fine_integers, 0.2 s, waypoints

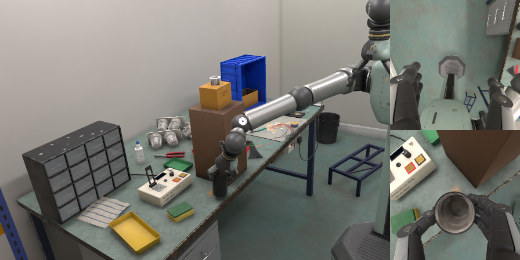R 702 -530 113, -13 -50 -86, -89 44 -12, 60, tips 0 -38 145, 23 32 146, 0 40 147, -23 36 147. L 485 -30 516, 0 0 -100, 0 -100 0, 126, tips 0 76 145, 23 -74 147, 0 -74 147, -23 -74 147. Camera 1613 308 870, -63 -67 -40, -69 71 -10
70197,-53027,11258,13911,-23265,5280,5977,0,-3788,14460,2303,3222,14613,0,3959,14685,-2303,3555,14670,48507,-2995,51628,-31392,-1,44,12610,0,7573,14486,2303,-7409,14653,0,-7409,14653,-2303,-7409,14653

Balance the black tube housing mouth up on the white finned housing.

70026,-52029,19980,13921,-23256,5317,4477,0,-2283,14176,2303,2618,14520,0,2905,14580,-2303,2563,14539,48447,-2920,51654,-31409,-2,20,12610,0,7573,14486,2303,-7409,14653,0,-7409,14653,-2303,-7409,14653
